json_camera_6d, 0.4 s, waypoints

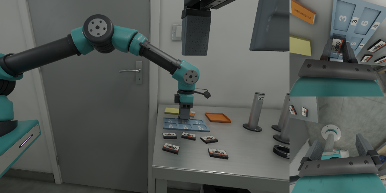R 88 -60 151, 0 97 26, 25 25 -94, 94. L 184 84 630, 0 97 26, -13 26 -96, 32. Camera 280, 0 -97 -26
{"right": {"position": [0.088, -0.060, 0.151], "rotation": [0.969, -0.060, 0.241, 0.248, 0.248, -0.936], "gripper": 0.094}, "left": {"position": [0.184, 0.084, 0.630], "rotation": [0.991, 0.037, -0.128, -0.133, 0.256, -0.958], "gripper": 0.032}}

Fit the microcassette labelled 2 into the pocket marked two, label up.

{"right": {"position": [0.088, -0.060, 0.151], "rotation": [0.969, -0.060, 0.241, 0.248, 0.248, -0.936], "gripper": 0.094}, "left": {"position": [0.183, 0.090, 0.632], "rotation": [0.991, 0.036, -0.127, -0.131, 0.257, -0.958], "gripper": 0.028}}
